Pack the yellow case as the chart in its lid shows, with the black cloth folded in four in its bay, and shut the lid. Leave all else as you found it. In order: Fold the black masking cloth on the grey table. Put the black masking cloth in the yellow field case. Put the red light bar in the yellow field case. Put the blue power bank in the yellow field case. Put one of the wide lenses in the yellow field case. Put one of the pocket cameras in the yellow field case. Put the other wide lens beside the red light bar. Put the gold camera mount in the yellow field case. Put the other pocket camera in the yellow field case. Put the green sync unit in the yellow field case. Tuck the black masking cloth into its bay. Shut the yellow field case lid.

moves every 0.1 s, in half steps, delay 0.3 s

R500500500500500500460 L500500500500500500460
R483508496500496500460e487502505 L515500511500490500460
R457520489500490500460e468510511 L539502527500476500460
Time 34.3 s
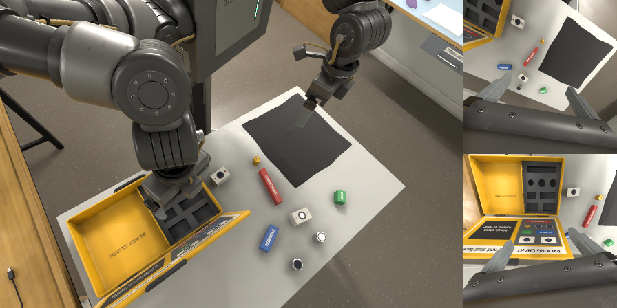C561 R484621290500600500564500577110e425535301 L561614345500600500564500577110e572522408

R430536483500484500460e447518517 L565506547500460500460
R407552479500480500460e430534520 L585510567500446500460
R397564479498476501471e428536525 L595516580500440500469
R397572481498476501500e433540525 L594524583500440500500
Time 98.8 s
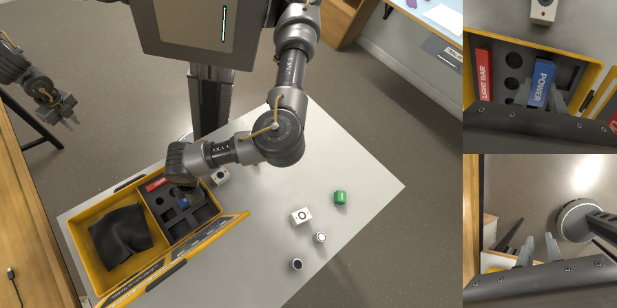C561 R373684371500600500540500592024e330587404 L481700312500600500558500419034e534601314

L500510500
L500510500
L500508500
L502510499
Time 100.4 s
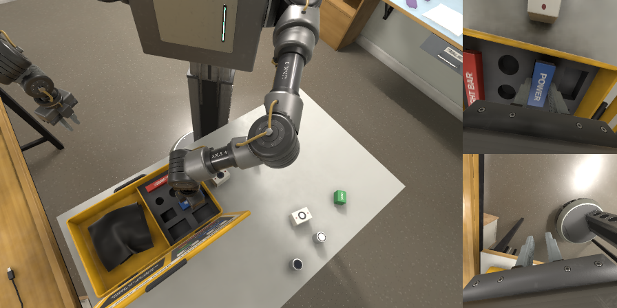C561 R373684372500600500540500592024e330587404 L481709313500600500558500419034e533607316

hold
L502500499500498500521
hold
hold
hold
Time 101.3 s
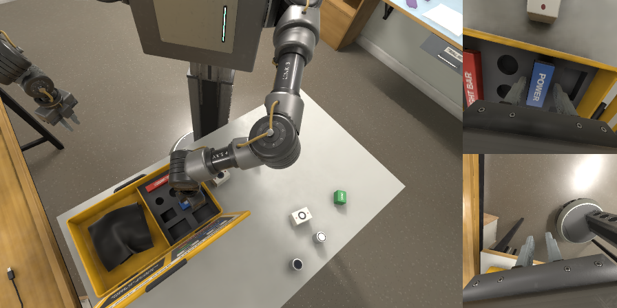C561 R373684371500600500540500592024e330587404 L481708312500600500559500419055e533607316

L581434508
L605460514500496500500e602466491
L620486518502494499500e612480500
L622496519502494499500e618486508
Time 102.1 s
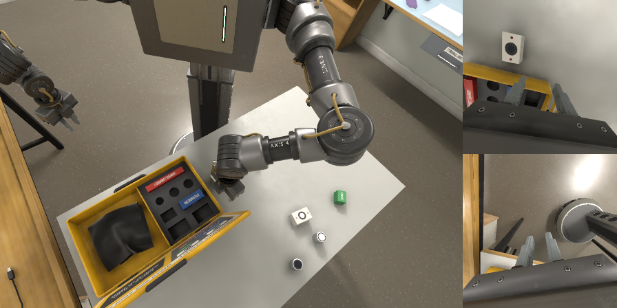C561 R373684371501600500540500592024e330587404 L514692316500600500562500422055e564595313

L609498460502492499500e589484539
L598498434500490500500e567480533
L588498419500490500500
L592498419499490498500
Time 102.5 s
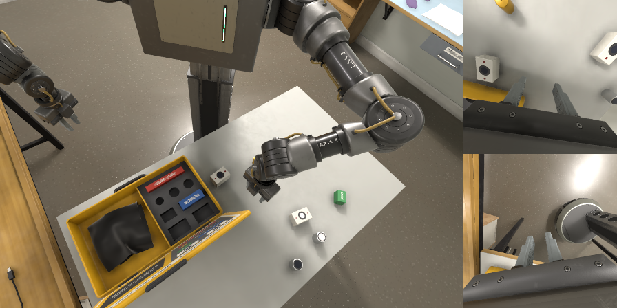C561 R373684372500600500540500592024e330587404 L540692314500600500566500425055e589593320

L596500429499492498500
L604500438500492500500
L611500449500492500500e529494518
L613500454499492498500e523490519
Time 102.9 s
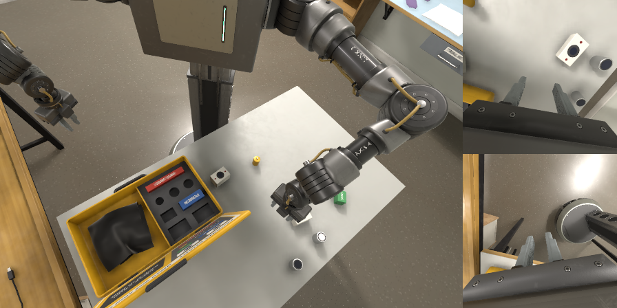C561 R373684371501600500540500592024e330587404 L560691297500600500571500430055e602590326

L609504456497494499500
L599520462497494499500
L577536473499494498500
L542548487
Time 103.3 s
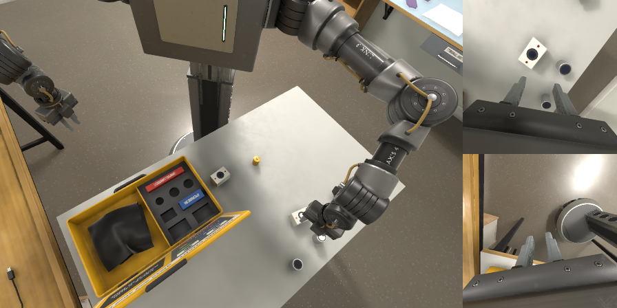C561 R373684372500600500540500592024e330586404 L584692286500600501575501434055e608589331

L512546497
L498526501
hold
hold
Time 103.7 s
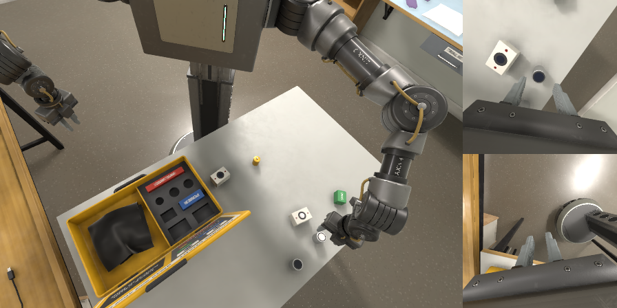C561 R373684371500600500540500592024e330586404 L598700281500600500577500436055e608594331

hold
hold
hold
L500524500
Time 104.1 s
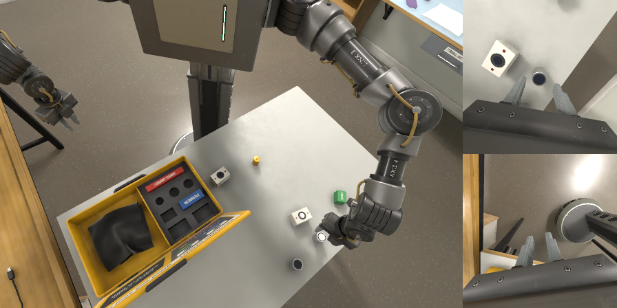C561 R373684372500600500540500592024e330586404 L597702281500600500577500436055e607596331

L500548500
L501554502
L500546500
L500526500
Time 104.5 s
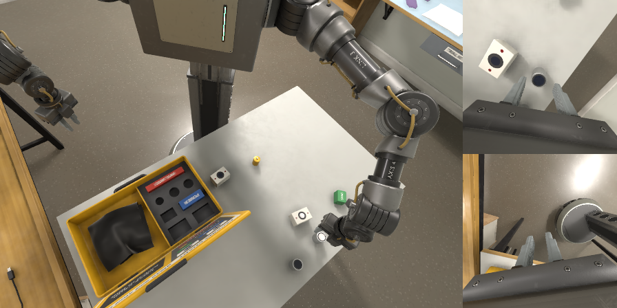C561 R373684372500600500540500592024e330586404 L598705281500600500577500436055e606598330

L498508501
hold
hold
L502500499500500500460
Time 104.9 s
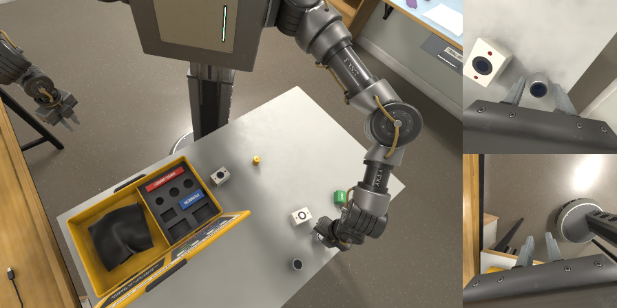C561 R373684371500600500540500592024e330586404 L597713281500600500577500436055e603604329

L502500499500500500460
L500500500500500500460
L501498502500500500462
L501494502
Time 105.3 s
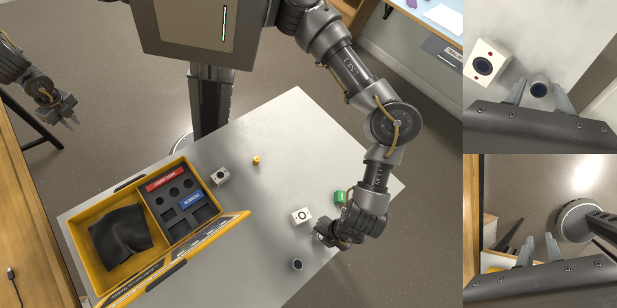C561 R373684371500600500540500592024e330586404 L598713281500600500577500436045e603605329

L499474503
L495448504e521460504
L479424511e528440510
L458414524e529440512
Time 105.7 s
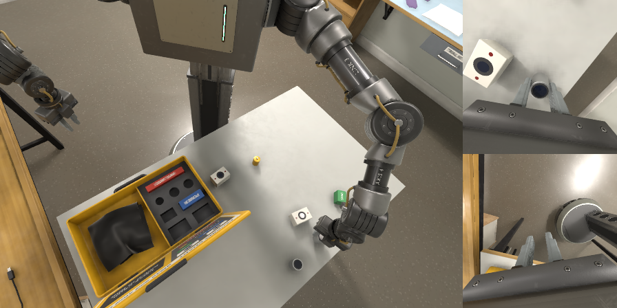C561 R373684371500600500540500592024e330586404 L598712281500600500577500436035e603604330

L427436532501502502500e515460505
L401466538501504502500e494478491
L391490540502504499500
L385498540
